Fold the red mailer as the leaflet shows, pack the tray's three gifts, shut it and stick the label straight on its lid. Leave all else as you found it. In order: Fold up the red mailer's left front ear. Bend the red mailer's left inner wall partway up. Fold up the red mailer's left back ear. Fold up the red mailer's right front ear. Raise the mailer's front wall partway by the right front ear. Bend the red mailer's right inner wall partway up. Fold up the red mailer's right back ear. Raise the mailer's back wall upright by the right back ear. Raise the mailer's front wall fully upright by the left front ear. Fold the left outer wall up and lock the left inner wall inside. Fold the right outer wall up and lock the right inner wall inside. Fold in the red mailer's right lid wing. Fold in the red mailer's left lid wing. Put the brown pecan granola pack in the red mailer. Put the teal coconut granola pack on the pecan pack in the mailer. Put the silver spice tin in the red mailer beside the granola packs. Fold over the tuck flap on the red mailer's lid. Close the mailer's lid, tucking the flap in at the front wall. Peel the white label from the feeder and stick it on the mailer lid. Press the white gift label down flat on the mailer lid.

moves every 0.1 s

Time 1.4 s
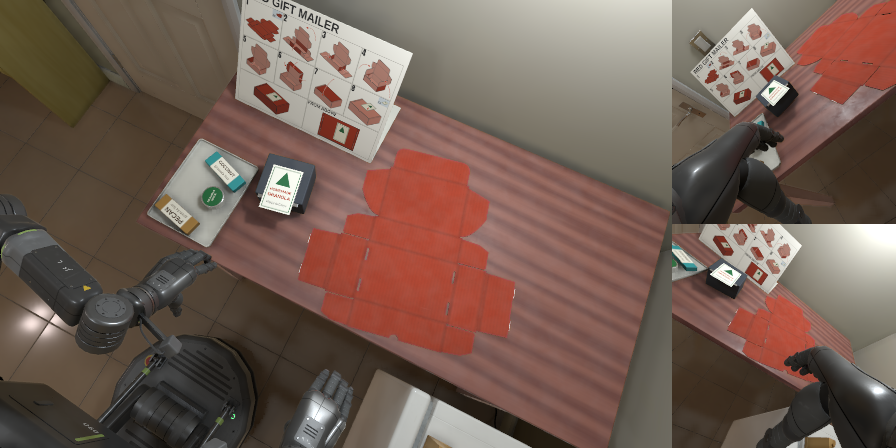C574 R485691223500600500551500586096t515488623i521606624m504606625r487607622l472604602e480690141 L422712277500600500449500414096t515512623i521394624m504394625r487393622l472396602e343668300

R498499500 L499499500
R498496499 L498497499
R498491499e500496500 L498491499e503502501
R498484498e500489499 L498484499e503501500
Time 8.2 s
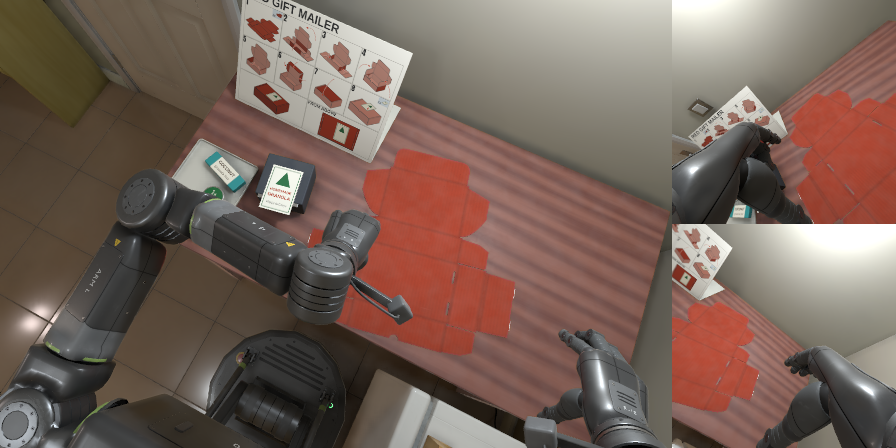C574 R571648237500600500544500590096t515488623i520606624m504595625r487600622l472603603e573652159 L505669287500600500456500410072t515512623i515394624m506457575r490460566l478461560e428648299

Ri495500500m501446465r502438470l505448498
Rm502461454r503449450l507439471
Ri498500500m502484466r503477453l505462452
Rl502489465
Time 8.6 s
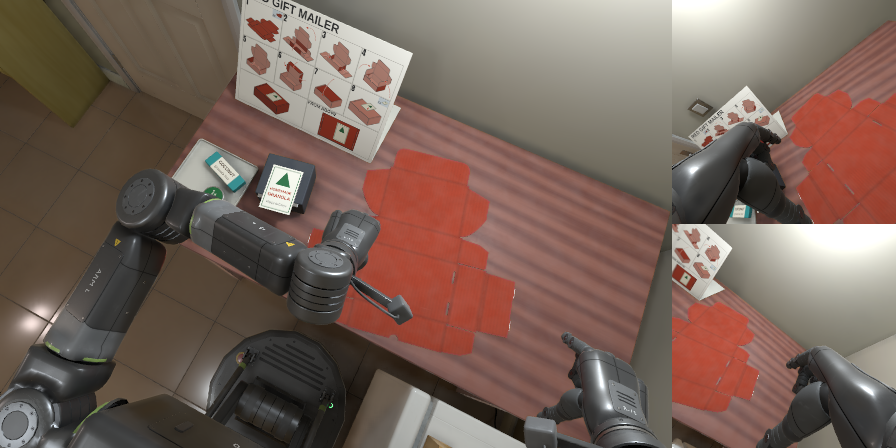C574 R571648237500600500544500590071t515488623i516605624m506544577r490540571l479538568e573652159 L505669287500600500456500410072t515512623i515394624m506457575r490460566l478461560e428648299

Rr500500492l500501484
hold
R496505503500496500500r500500499 L498506499500504499500t500495501i500505501e495498502
R493515509500490500500l500500499 L496517496501510499500t500489502i500511502e484500507
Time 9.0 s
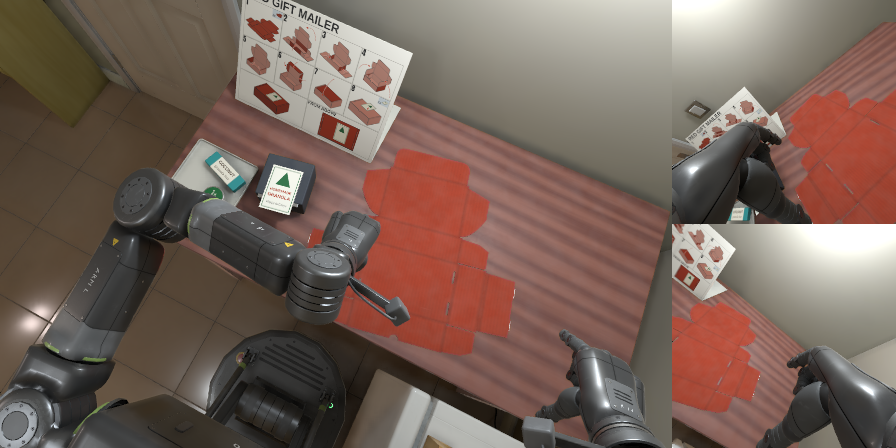C574 R571650238500600500541500591071t515488623i515606624m506543575r490540566l479539560e573652159 L505671287500600500452500412066t515509624i515398625m506457575r490460566l478461560e427648300

R491524514500485499500 L494526495501516498500t500488501i500512501e477499509
R489529516500482499500 L494531493501518497500t500489499i500513494e475506510
R489530516500481500500 L494531493501519497500t500490493i500511489
R490530516500482500500 L494532492501519498500t500489487i501511483
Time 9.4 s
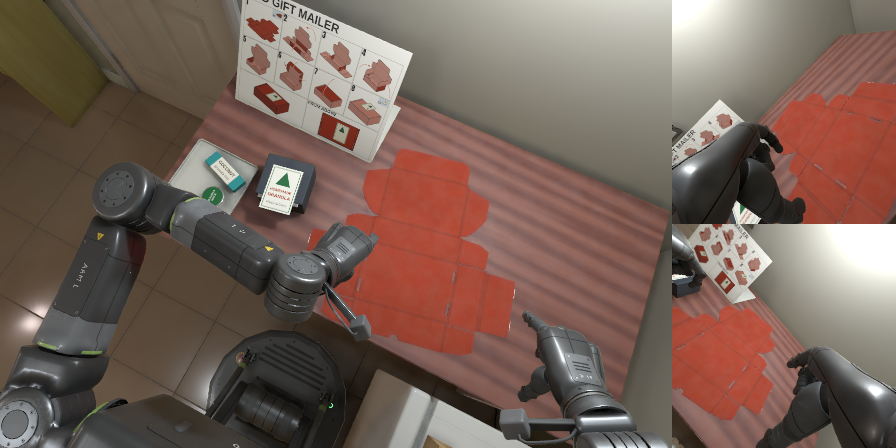C574 R567663245501600499516501599071t515488623i515606624m506543575r490540566l478539560e572654156 L503684284504600502431504428041t515493621i516417617m506457575r490460566l478461560e417651304

R490530516501482500500 L494532493501519498500t501490484i501509488e480533506
R490530517501481499500 L494533492501519497500t500495491i500504494
R489530517500481499500 L493532492501519497500t500495494i500503499
R489530517500481500500 L492532492501519497500t499497499m500500499r500500499l501500499
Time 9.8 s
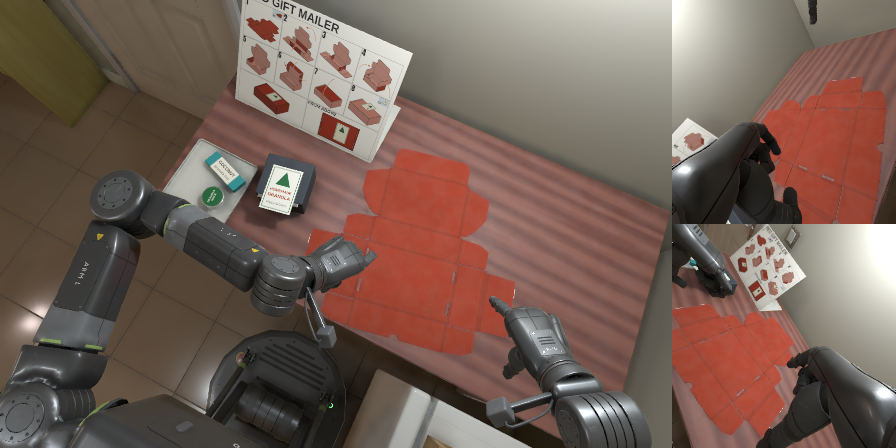C574 R564674251502600500492500600071t515488623i515606624m506543575r490540566l478539560e573657158 L501697281507600502416507446029t516485608i516423608m506457575r490460566l478461560e408664306

R489530516501481500500 L492532492500519497500t500491498i501508498m500500497r500500497l501500498
R490530516501482499500 L493532492501518497500t500499499i500501500m500499500r499500500l501500500
R490530516500482499500 L493531491501518498500i500498500m500500501r500500501l500500501
R489530516500481500500 L492532491501519498500l500500501
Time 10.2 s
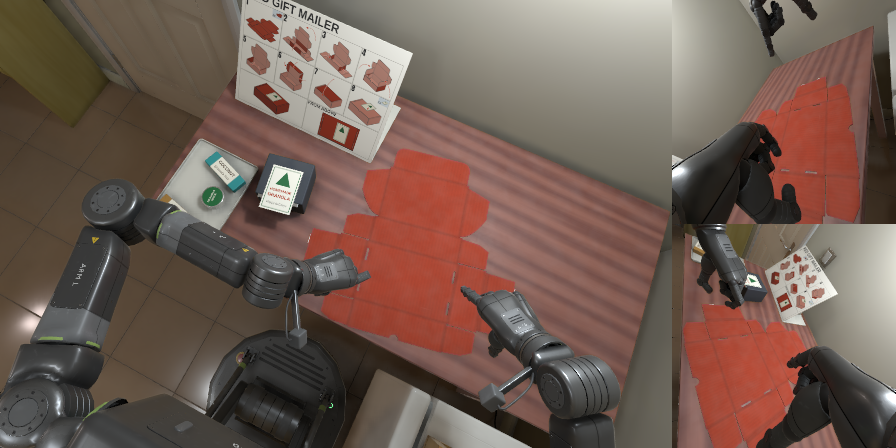C574 R560689259502600500462500593071t515488623i515606624m506543575r490540566l478539560e574662163 L499712277511599501404511474025t516481606i516426607m506457574r490460566l479461560e399673305

R489530516500481500500 L491532492501519497500t500501500e480515497
R489530517500481499500 L491533491501519497500e482512497
R489529517501481499500 L491532491501518497500
R490530516501481499500 L490532491501518497500
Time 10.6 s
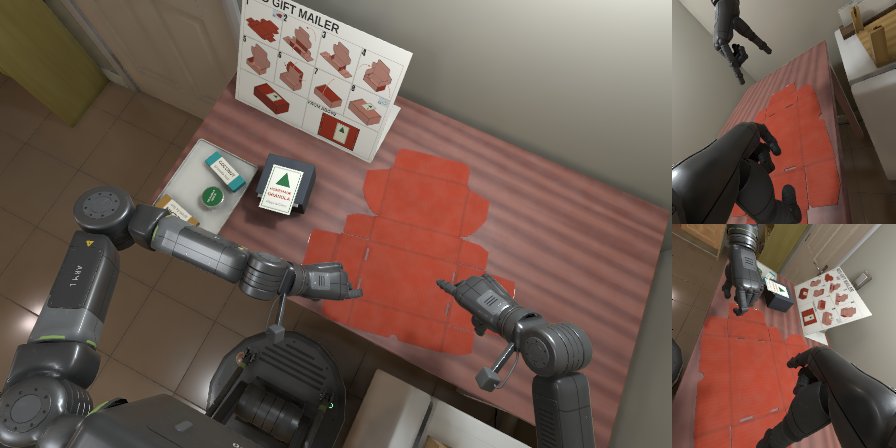C574 R556702267502600501438500579071t515488623i515606624m506543575r490540566l478539560e574667172 L496726274515599499401515501026t516482606i516425607m506457574r490460566l479461560e391679304

R490530516500482499500 L490531491501518498500
R489530516500482499500e497512526 L491529492501518498500
R489530516500481500500 L493522494500514498500
R490529516501481500500 L495510498
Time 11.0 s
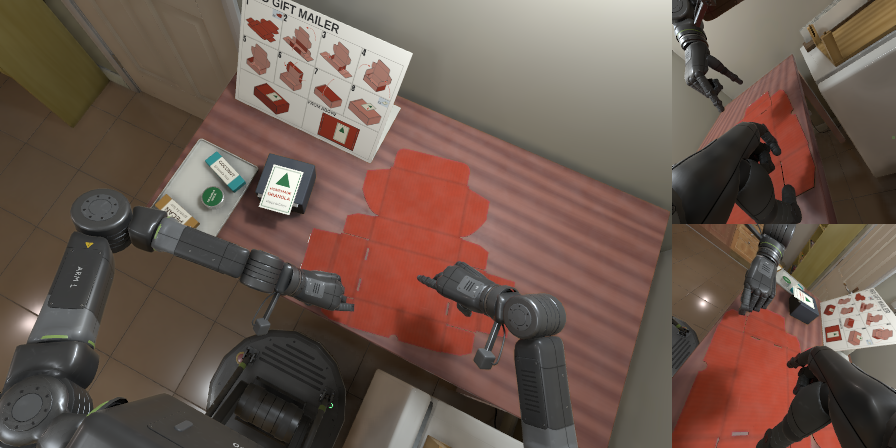C574 R553714273502600502421501562071t515488623i515606624m506543575r490540566l478539560e573673184 L493737271517598496404517522026t516482606i516425607m506457574r490460566l479461560e388681303

R490529516500482499500
R490530516500482499500
R490529516500482499500 L499499499
R490527515501482499500
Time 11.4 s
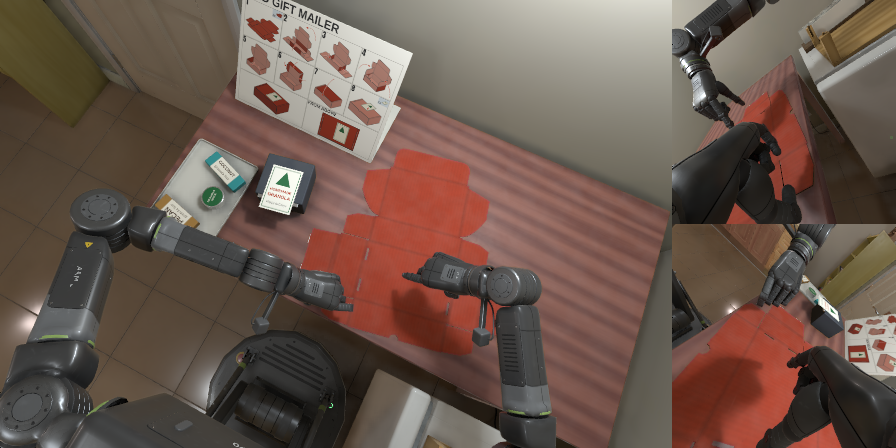C574 R549728281502600502407501536071t515488623i515606624m506543575r490540566l478539560e568680196 L492737271517598496404518523026t516482606i516425607m506457574r490460566l479461560e388681303

R492520511501486499500
R495509505
hold
hold
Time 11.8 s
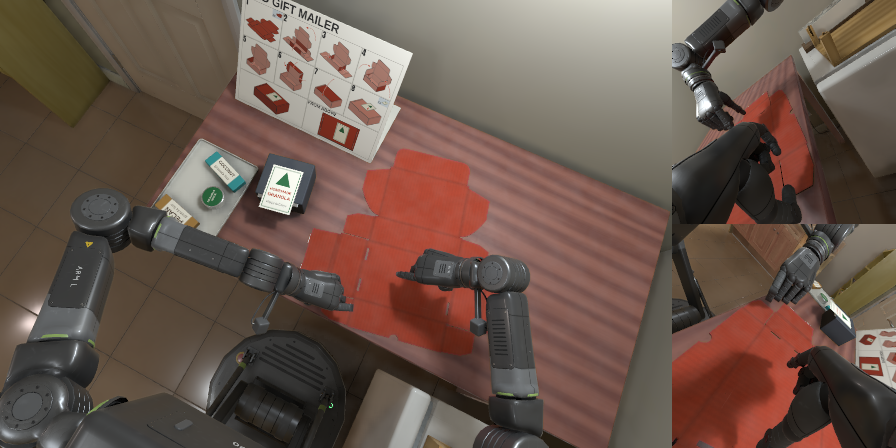C574 R547732283502600503404501527071t515488623i515606624m506543575r490540566l478539560e566683202 L492737271517598496404518523026t516482606i516425607m506457574r490460566l479461560e388681303

hold
hold
L498499500
R499498499 L498498499
hold
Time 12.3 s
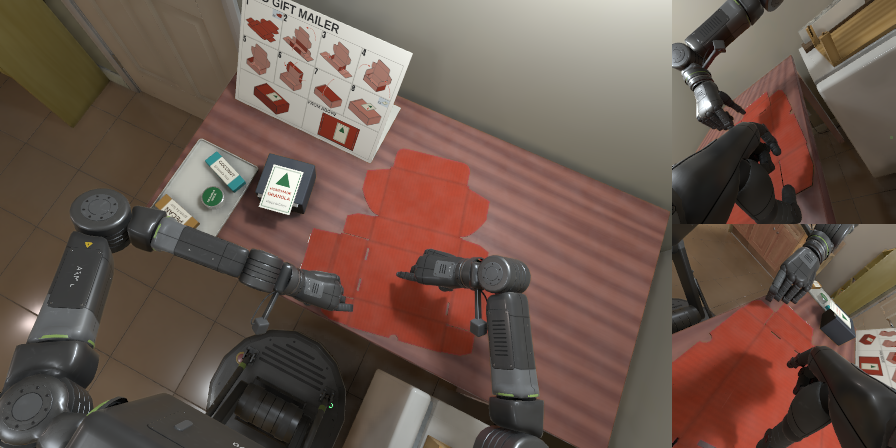C574 R547732283502600503404501527071t515488623i515606624m506543575r490540566l478539560e566683202 L492737271517598496404518523026t516482606i516425607m506457574r490460566l479461560e388681303

hold
hold
R498506500 L498507501
R498514501 L498515502
